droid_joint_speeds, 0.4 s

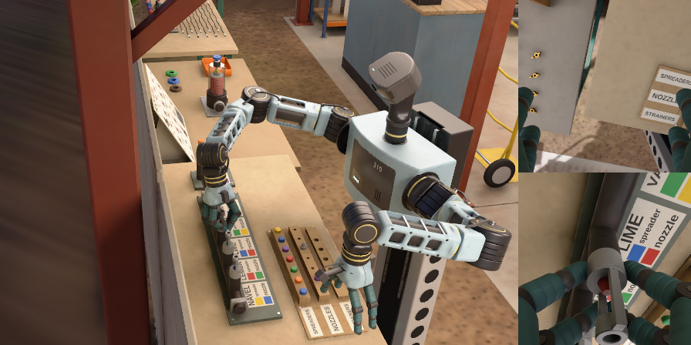R joints 104 36 -104 84 -65 78 41, 521 -114 990, -7 25 -96, -100 -8 5, 22, tips 19 -18 129, 19 21 130, -19 5 126, -19 -5 126. L joints 135 65 -117 87 -73 106 -70, 463 401 1126, 0 0 -100, 0 -100 0, 112, tips 19 66 131, 19 -66 131, -19 -66 131, -19 66 131. Torso joints 678. Base. Camera 1113 1166 2076, -40 -74 -54, -89 45 5

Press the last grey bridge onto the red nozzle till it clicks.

[0.00, -0.01, 0.00, -0.02, 0.00, 0.01, -0.01, 0.64, 0.000, -0.057, 0.015, 0.000, 0.065, 0.024, 0.000, 0.071, 0.028, 0.000, -0.072, 0.029, -0.01, -0.01, 0.00, -0.01, 0.00, 0.00, -0.01, 0.00, 0.000, 0.000, 0.000, 0.000, 0.000, 0.000, 0.000, 0.000, 0.000, 0.000, 0.000, 0.000, 0.000, 0.000, 0.000, 0.000]
